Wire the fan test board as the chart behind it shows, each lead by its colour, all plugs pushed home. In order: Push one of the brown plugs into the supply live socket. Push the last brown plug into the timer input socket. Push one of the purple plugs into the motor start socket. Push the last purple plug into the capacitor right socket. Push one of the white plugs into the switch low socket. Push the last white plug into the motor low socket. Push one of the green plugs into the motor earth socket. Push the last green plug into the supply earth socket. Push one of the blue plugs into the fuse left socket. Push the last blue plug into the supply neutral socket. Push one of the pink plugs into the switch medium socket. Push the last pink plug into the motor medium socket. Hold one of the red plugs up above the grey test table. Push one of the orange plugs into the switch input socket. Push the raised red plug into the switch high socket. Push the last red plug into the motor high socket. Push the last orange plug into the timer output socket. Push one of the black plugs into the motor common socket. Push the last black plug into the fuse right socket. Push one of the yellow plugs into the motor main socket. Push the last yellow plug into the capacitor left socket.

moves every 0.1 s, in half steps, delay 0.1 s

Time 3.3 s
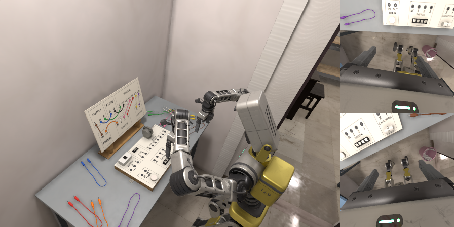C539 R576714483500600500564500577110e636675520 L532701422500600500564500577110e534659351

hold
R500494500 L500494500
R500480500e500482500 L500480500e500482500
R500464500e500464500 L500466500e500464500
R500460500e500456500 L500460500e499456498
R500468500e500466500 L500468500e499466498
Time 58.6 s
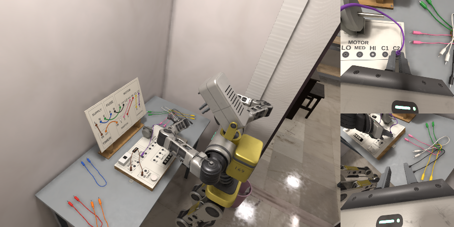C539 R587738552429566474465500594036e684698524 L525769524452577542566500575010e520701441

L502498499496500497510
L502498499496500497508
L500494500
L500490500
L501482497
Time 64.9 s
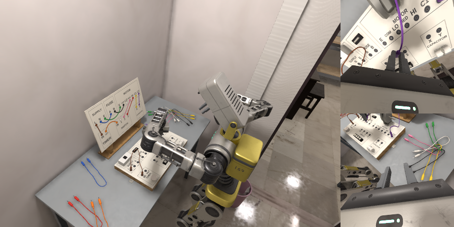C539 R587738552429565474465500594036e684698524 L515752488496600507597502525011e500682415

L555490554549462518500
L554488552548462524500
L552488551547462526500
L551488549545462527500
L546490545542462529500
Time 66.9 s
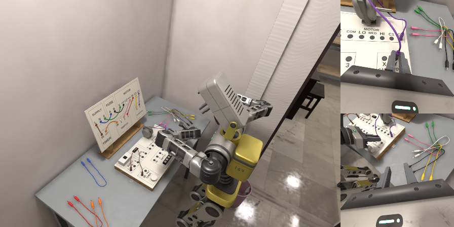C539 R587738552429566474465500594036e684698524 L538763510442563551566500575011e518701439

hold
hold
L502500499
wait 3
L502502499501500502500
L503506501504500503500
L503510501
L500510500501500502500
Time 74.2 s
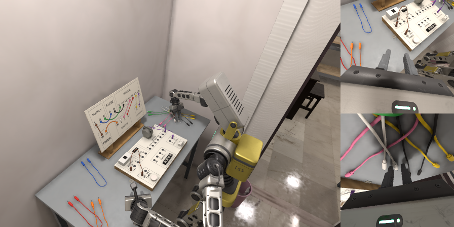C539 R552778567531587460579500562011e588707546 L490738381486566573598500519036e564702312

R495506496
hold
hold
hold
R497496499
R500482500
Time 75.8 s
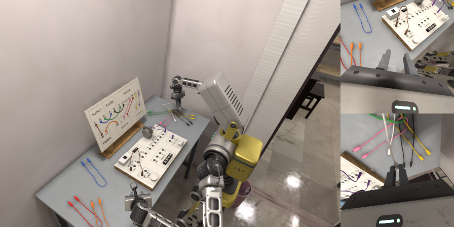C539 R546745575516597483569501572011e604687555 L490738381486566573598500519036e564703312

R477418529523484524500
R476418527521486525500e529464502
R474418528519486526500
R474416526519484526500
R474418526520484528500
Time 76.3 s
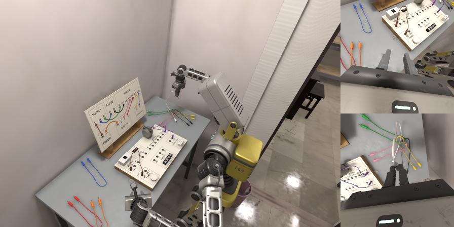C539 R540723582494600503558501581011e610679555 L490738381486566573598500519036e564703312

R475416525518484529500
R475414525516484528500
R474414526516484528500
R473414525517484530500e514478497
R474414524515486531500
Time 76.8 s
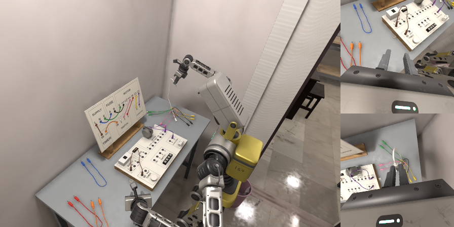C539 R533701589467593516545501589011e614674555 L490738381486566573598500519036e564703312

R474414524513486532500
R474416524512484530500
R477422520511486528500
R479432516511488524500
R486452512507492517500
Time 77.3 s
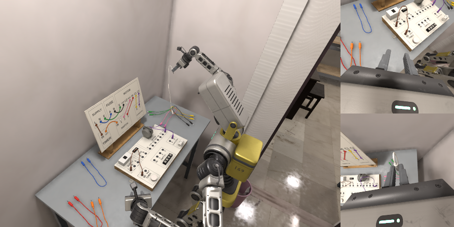C539 R527679595442579520533501594011e614670554 L490738381486566573598500519036e564703312

R491470508504496511500
R495486503501498506500
R498494501
hold
hold
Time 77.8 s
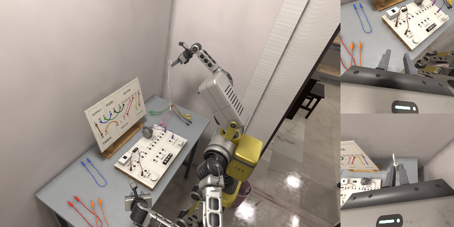C539 R525673596436574520530500596011e613670554 L490738381486566573598500519036e564703312

hold
hold
hold
R502502499
hold
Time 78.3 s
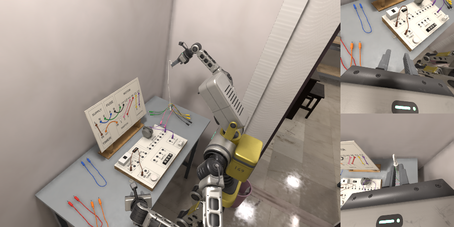C539 R525673596436574520530500596011e613670554 L490738381486566573598500519036e564703312

hold
hold
hold
R488494507503504505500
R473490517506512510500
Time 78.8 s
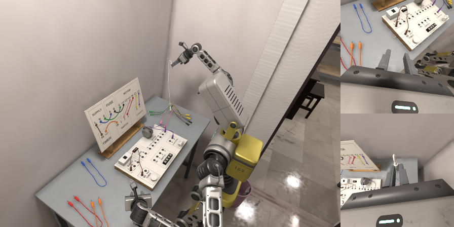C539 R525673596436574520530500595011e613670554 L490738381486566573598500519036e564703312

R450484530508522518500
R434478542512528525500e468494493
R424474549515534531500e460492490
R422472553518536531500
R424472552521536529500
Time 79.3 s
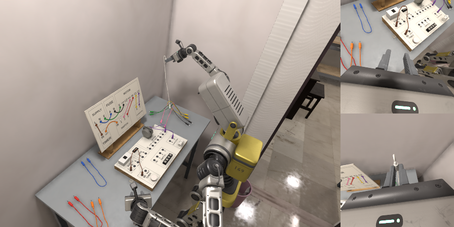C539 R510668606430557542551500586011e603669551 L490738381486566573598500519036e564703312

R429474549521534525500
R449478536516524521500
R469486522511516512500
R487492514506510506500
R494496506502504503500
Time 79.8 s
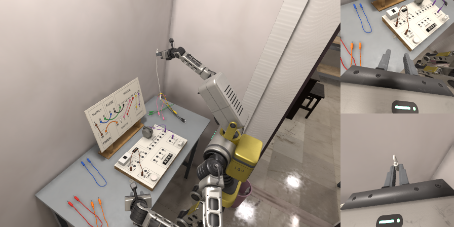C539 R496663616434538565570499572011e590668546 L490738381486566573598500519036e564703312

hold
R500500500
hold
hold
hold
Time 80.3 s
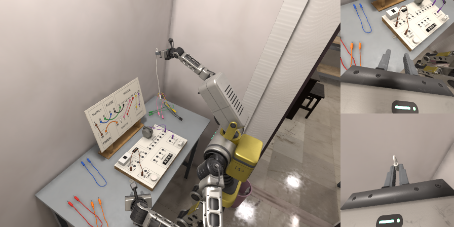C539 R495663616434537565570500572011e590668546 L490738381486566573598500519036e564703312

hold
hold
hold
hold
hold
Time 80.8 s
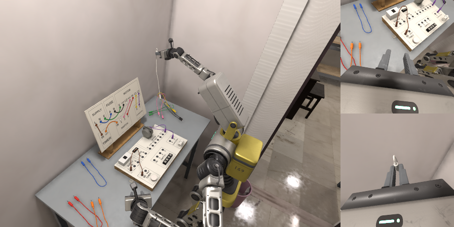C539 R495663616434537565570500572011e590668546 L490738381486566573598500519036e564703312

hold
R509500492499498498500
R524498482498496497500
R545496470494492494500
R562494459492488491500e577496528
R572494448490484490500e587496524
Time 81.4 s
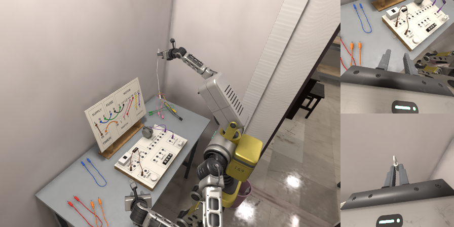C539 R502663611432541561567499574011e602668551 L490738381486566573598500519036e564703312

R577496445490484490500
R577496445490484487500
R577496445490484487500
R576498443490484487500
R575502442490484487500
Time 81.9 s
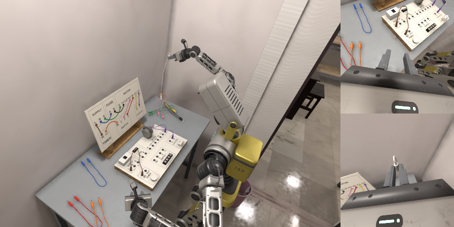C539 R522661597430552548556500583011e622670555 L490738381486566573598500519036e564703312

R572508441492484486500
R571516439492484486500e561512498
R573518438492484486500
R573518438492484486500
R570518437492484486500
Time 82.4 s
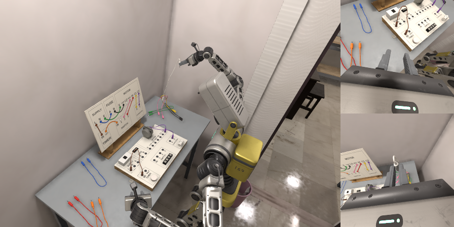C539 R544665580431564533543499590011e638674554 L490738381486566573598500519036e564702312

R570518437492484486500
R570518440494484485500
R565516445495486487500
R550512458496490489500
R531508473496492493500
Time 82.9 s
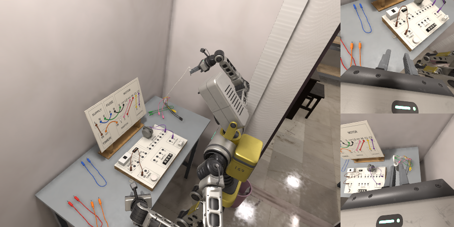C539 R560669565435573522532499595011e648679552 L490738381486566573598500519036e564702312

R514504488
R506502494
hold
hold
hold
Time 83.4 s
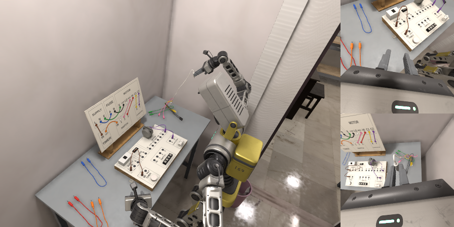C539 R562670563436574520530500596011e649680552 L490738381486566573598500519036e564702312

hold
hold
hold
hold
hold
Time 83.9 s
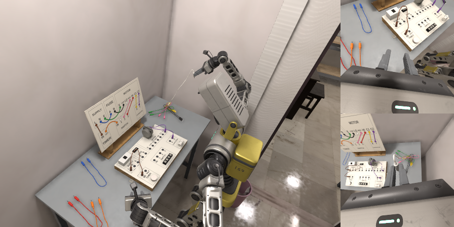C539 R562670563436574520530500596011e649680552 L490738381486566573598500519036e564702312

hold
hold
hold
hold
hold
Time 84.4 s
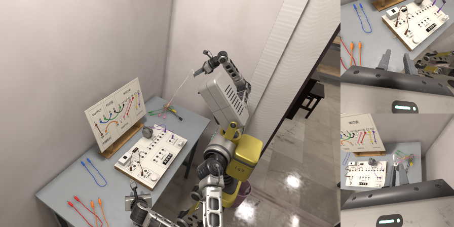C539 R562670563436574520530500596011e649680552 L490738381486566573598500519036e564702312

hold
hold
hold
R489492497
R477484492
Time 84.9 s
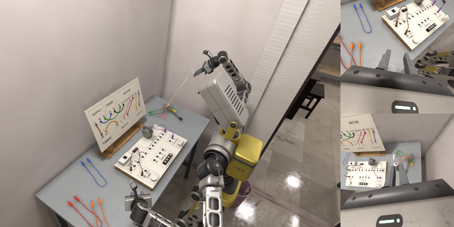C539 R562670563436574520530500596011e648679552 L490738381486566573598500519036e564702312

R459470484
R443460480e448456506
R432452476
R431450475
R430450473
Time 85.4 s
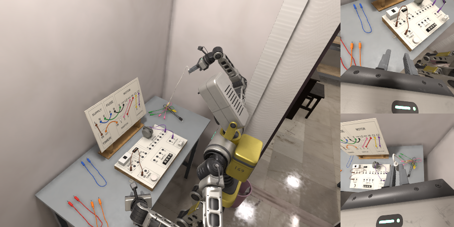C539 R549660559436574520530500596011e633668553 L490738381486566573598500519036e564703312

R429450476
R432452476
R437456478
R453466483
R471478489
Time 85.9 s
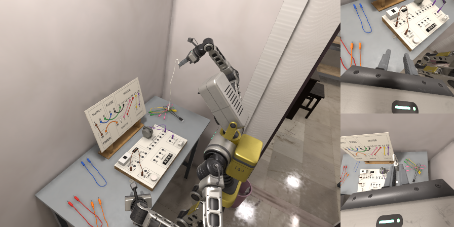C539 R531648552436575520529500596011e616657549 L490738381486566573598500519036e564703312

R485490494
R495496498
hold
hold
hold
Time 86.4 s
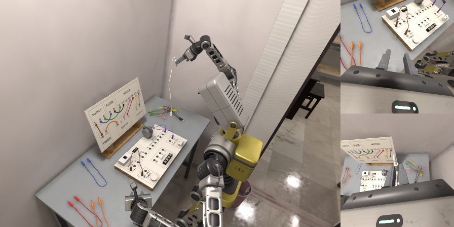C539 R528646551436574520530500596011e614656548 L490738381486566573598500519036e564703312

R500500500
hold
hold
hold
hold
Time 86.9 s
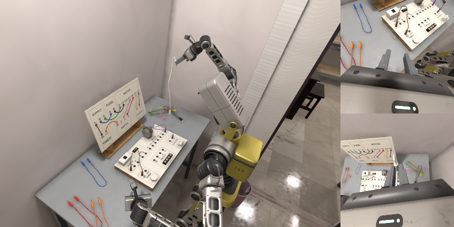C539 R528646551436574520530500596011e614656548 L490738381486566573598500519036e564703312

hold
hold
hold
hold
hold
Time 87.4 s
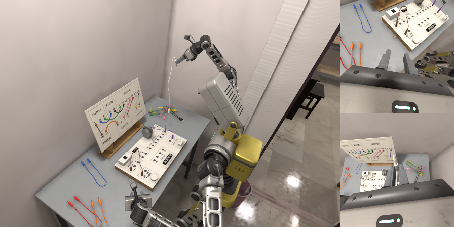C539 R528646551436574520530500596011e614656548 L490738381486566573598500519036e564703312

hold
hold
hold
hold
hold
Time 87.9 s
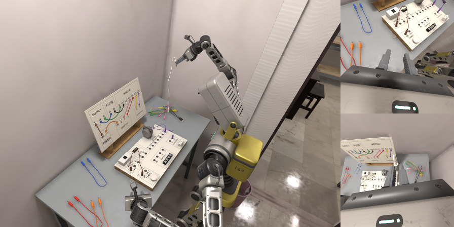C539 R528646551436574520530500596011e614656548 L490738381486566573598500519036e564703312

hold
hold
hold
hold
hold
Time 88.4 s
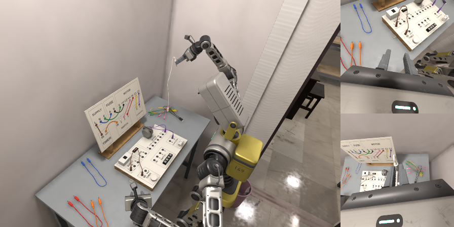C539 R528646551436574520530500596011e614656548 L490738381486566573598500519036e564703312

hold
hold
hold
hold
hold
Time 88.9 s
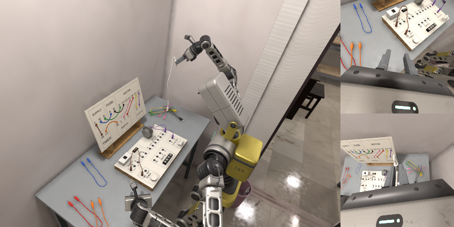C539 R528646551436574520530500596011e614656548 L490738381486566573598500519036e564703312

hold
hold
hold
hold
hold
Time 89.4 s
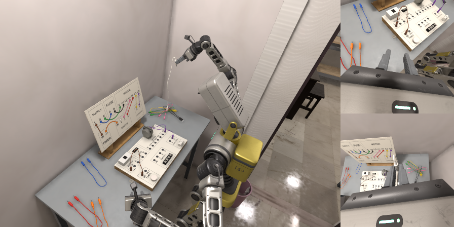C539 R528646551436574520530500596011e614656548 L490738381486566573598500519036e564703312

hold
hold
R505510497
R510524494
R517544490e531522515
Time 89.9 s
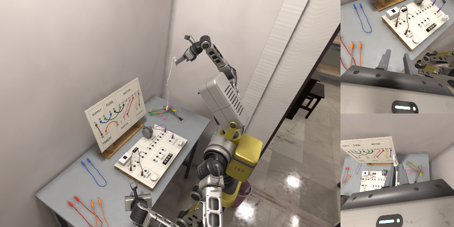C539 R529648551436574520530500595011e616657549 L490738381486566573598500519036e564703312

R524564486e544532517
R533584481
R537596479
R540600477
R539602476
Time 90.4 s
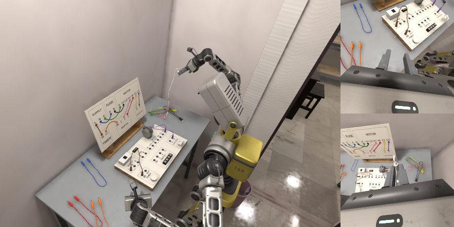C539 R537667547436574520530500595011e630669554 L490738381486566573598500519036e564703312

R537600477500500500500
R532598475
R519594469
R503586457
R484576443500500500500e486500503
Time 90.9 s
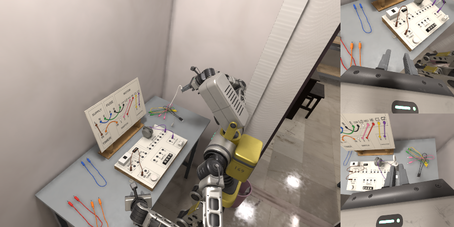C539 R544695538435574521530500595011e641680554 L490738381486566573598500519036e564703312

R468566431
R459560422
R454560418
R453558416
R455556415e386490493
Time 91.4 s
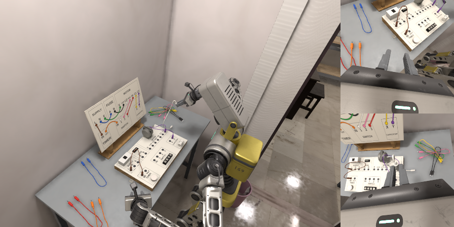C539 R535711520436574521530499595011e620677556 L490738381486566573598500519036e564703312

R458556413499500503500e382494482
R460558412
R462558411
R464558412
R466556411e389522441
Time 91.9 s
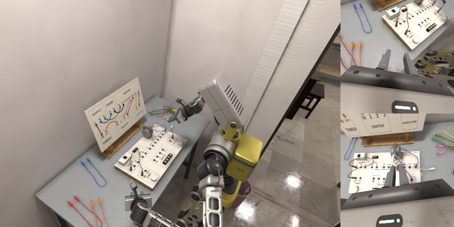C539 R524726496435573521530500595011e588679548 L490738381486566573598500519036e564703312

R468556410501500502500
R466556411
R467560413
R471564427e434542432
R478568441e455542445
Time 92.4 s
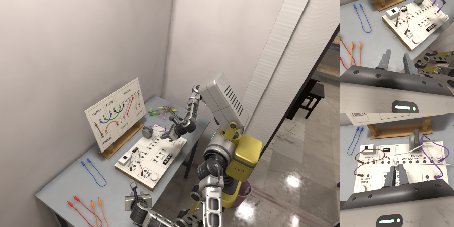C539 R515742473435573521531500595011e564689529 L490738381486566573598500519036e564703312

R486570462e473544460
R493570479e486542476
R496562493e496534489
R499550498
R500534500
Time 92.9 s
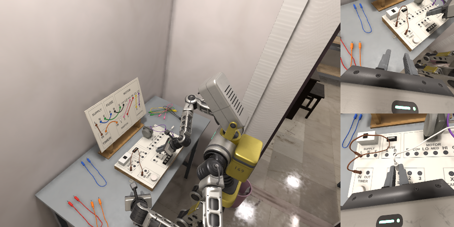C539 R512759466434572521530500595011e560699522 L490738381486566573598500519036e564703312

R500518500
R500508500
hold
hold
hold
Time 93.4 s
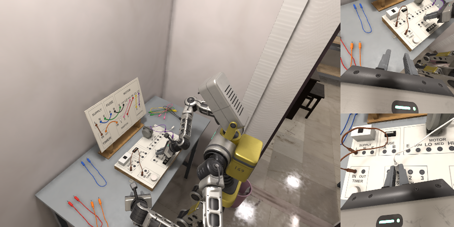C539 R512763466434572521530500595011e561701522 L490738381486566573598500519036e564703312

R501500502
hold
R500500500
hold
R500500500501500502500
R502502499501500506500
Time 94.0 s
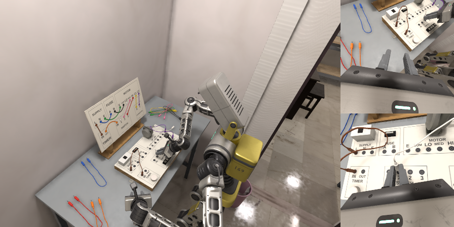C539 R512763466434572521530500595011e561701522 L490738381486566573598500519036e564703312

R503506498502498508500
R503506498503498510500
R502506499503500510500
R502508499501500506500
R500510500
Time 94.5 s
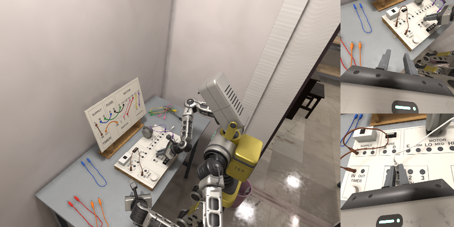C539 R512765466429566522530500596011e561704521 L490738381486566573598500519036e564703312

R500508500
R500508500
R504506500499500498500
R508504498499500494500
R514504497498500492500
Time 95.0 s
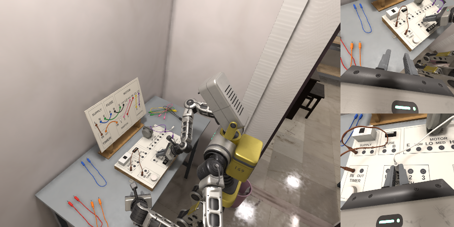C539 R513766466429567522530500595011e561704521 L490738381486566573598500519036e564703312

R514506497496500489500e499494498
R511506496494500481500
R508506498492500473500
R503508498496500484500
R502510499501500502500
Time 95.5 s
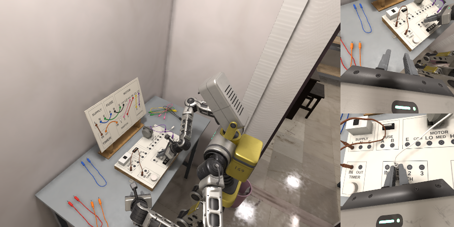C539 R515767465438576520530500595011e561703522 L490738381486566573598500519036e564703312

R502512499502500508500
R503516501
R503520501
R503524501
R503524501
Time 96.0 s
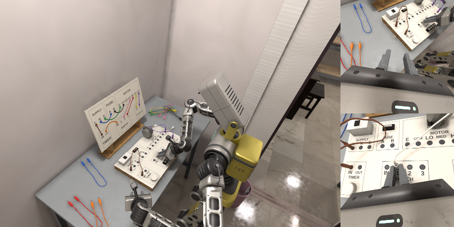C539 R514767465434572520530501595011e561704521 L490738381486566573598500519036e564702312

R501524502
R498518501
hold
hold
hold
hold
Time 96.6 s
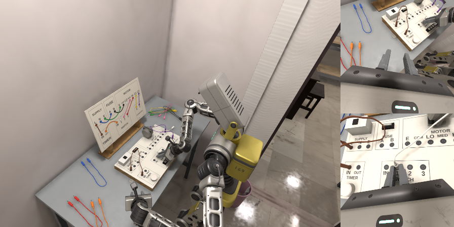C539 R514769465434573521530500595011e561705521 L490738381486566573598500519036e564703312

R502508499
R502500499500498496510
R502498499500498496507
hold
hold
hold
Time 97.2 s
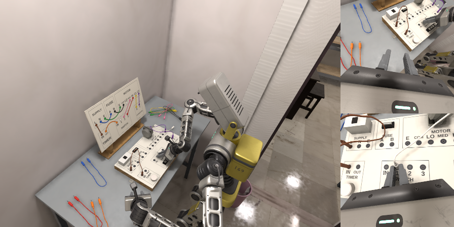C539 R514768465436574520530500596011e561705521 L490738381486566573598500519036e564703312

hold
R500498500
R500492500e497490499
R502484499e497488499
R506470499e497480504
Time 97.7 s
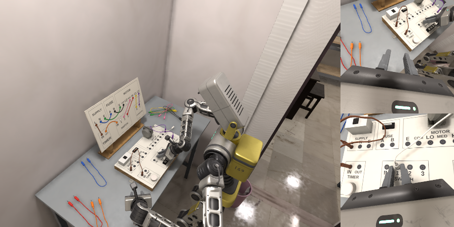C539 R515767465436574520529500596018e561703521 L490738381486566573598500519036e564702312

R510454497500500500518e498476505
R510438497498494497500e502460512
R509426495498486492500
R507424505499474487500
R509430516499464482500
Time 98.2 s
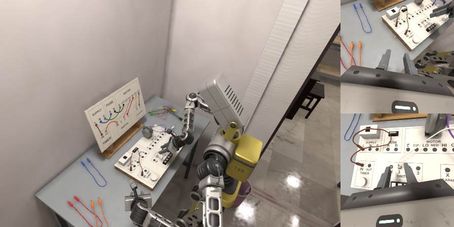C539 R517750464438578513519499598036e563692527 L490738381486566574598500519036e564703312

R512448534499456478500
R517468555500450475500
R520486576502448476500e592464574
R522496588502446476500
R525502594507446475500
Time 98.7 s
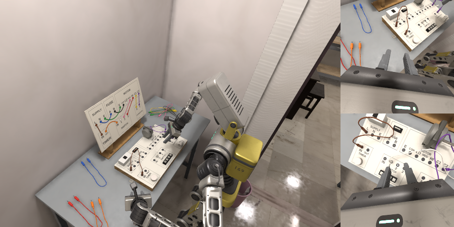C539 R522742480456589489475499597036e584681546 L490737381486566574598500519036e564702312

R527504597510446476500
R525502598512448477500
R526502600513448479500
R526502600516446480500
R526504600519446480500
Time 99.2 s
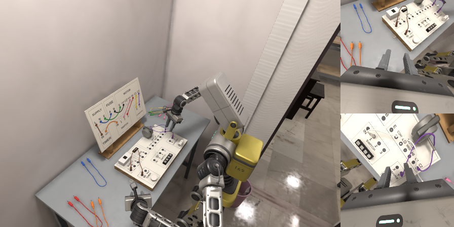C539 R529743509485598485429500571036e600680553 L490738381486566573598500519036e564702312

R525502601521446484500
R523502602522448486500e515490503
R521500594521452488500
R517500580519458489500
R512500558514470492500
